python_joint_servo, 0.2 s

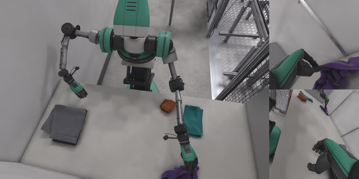R joints 44 104 -56 111 132 -48 -69, 381 -389 901, 1 1 -100, 53 85 1, 48, tips 15 16 124, 21 78 125, 4 78 125, -12 79 122, -27 81 109. L joints 52 24 -10 57 -11 -27 35, 780 435 949, 62 24 -75, -70 -26 -66, 0, tips 14 -39 125, 21 -51 126, 9 -51 127, -13 -48 121, -28 -49 109. Torso joints 245. Base. Camera 855 220 1950, -47 -16 -87, -20 98 -8
right.servo_j([0.761, 1.821, -0.978, 1.941, 2.304, -0.841, -1.202])
right.gripper.move(0.048)
right.move_thumb(0.015, 0.016, 0.124)
right.move_index(0.021, 0.078, 0.125)
right.move_middle(0.004, 0.078, 0.125)
right.move_ring(-0.012, 0.079, 0.122)
right.move_little(-0.027, 0.081, 0.109)
left.servo_j([0.903, 0.418, -0.177, 0.991, -0.196, -0.464, 0.616])
left.gripper.move(0.000)
left.move_thumb(0.014, -0.039, 0.125)
left.move_index(0.021, -0.051, 0.126)
left.move_middle(0.009, -0.051, 0.127)
left.move_ring(-0.013, -0.048, 0.121)
left.move_little(-0.028, -0.049, 0.109)
torso.move(0.245)
base.move(0.000, 0.000, 0.000)

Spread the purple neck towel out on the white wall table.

right.servo_j([0.758, 1.789, -0.989, 1.919, 2.276, -0.850, -1.187])
right.move_thumb(0.015, 0.015, 0.124)
right.move_index(0.021, 0.079, 0.125)
right.move_ring(-0.012, 0.078, 0.122)
left.servo_j([0.900, 0.381, -0.130, 0.949, -0.216, -0.435, 0.574])
left.move_thumb(0.020, -0.081, 0.102)
left.move_index(0.018, -0.026, 0.113)
left.move_middle(0.005, -0.038, 0.119)
left.move_ring(-0.013, -0.047, 0.121)
left.move_little(-0.027, -0.049, 0.109)
torso.move(0.267)
